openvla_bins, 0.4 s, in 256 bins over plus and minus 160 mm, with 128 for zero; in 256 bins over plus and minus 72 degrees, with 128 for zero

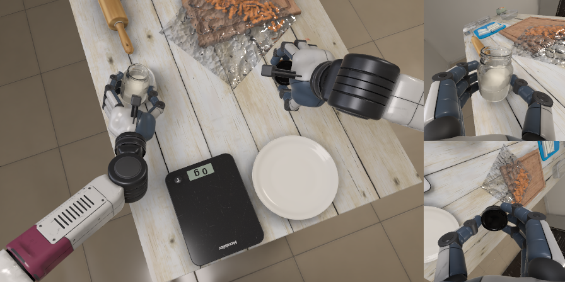R 141 -130 680, -23 -26 94, 9 -97 -24, 43, tips 0 -31 144, 23 20 146, 0 30 146, -23 19 146. L -172 -116 794, -8 -79 61, 94 14 32, 52, tips 0 35 144, 23 -35 146, 0 -34 146, -23 -33 146. Camera 830, -1 -32 -95

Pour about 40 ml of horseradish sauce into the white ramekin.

124 130 128 126 129 127 57 128 128 128 128 128 128 128 128 128 128 128 128 184 138 124 139 153 131 75 128 128 128 128 128 128 128 128 128 128 128 128
